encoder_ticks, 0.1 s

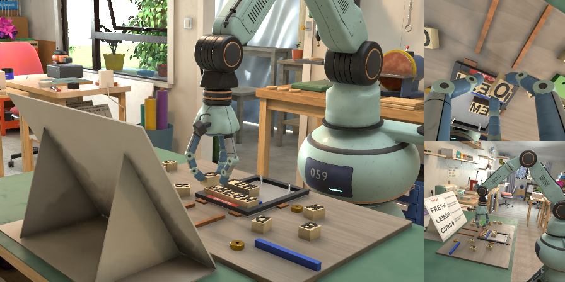R joints 0 31 101 0 41 96, 499 -5 89, 1 0 -100, -12 -99 0, 41, tips 0 -28 147, 25 14 147, -25 14 147. Torso joints 290. Base. Camera 1264 735 412, -69 -68 -23, -70 71 2
2053,2396,3192,2046,2518,3145,41,0,-28,147,25,14,147,-25,14,147,290,0,0,2048

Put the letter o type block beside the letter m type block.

2019,2335,3316,2043,2461,3153,37,0,-27,147,22,14,146,-22,13,146,290,0,0,2048
